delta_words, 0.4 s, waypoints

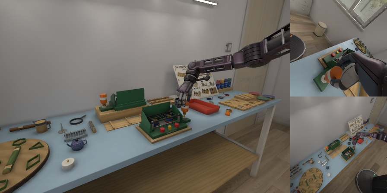R 210 252 698, 0 100 0, -71 0 -71, 31, tips 13 17 104, 20 60 105, 5 61 105, -9 36 47, -18 35 43. Base. Camera 355, 0 29 96, 100 1 0

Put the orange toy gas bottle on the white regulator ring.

R left 2 down 6 tipaway 0 close 14t502522493i498488497m500491497r501499500l500500500 B500500500
